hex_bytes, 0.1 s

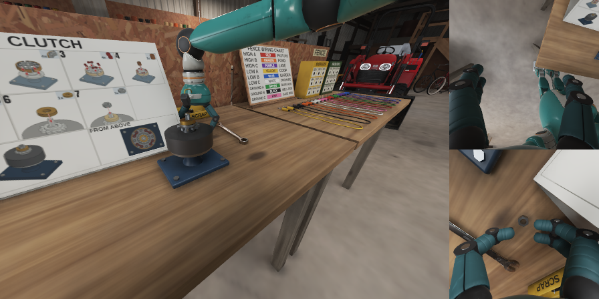R -84 194 466, 1 100 0, -99 1 15, 28, tips 0 -23 129, 12 22 130, -12 22 130. L -489 -213 -111, 0 100 0, 70 0 72, 126, tips 0 75 145, 12 -74 147, -12 -74 147. Base. Head -46 30. Camera 213, 0 50 87, 100 0 0

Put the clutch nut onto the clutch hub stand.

82B7FA8307F480F7D5C69800800800800800800800800800800800800800800800000800800800800800800800800800800800800800800
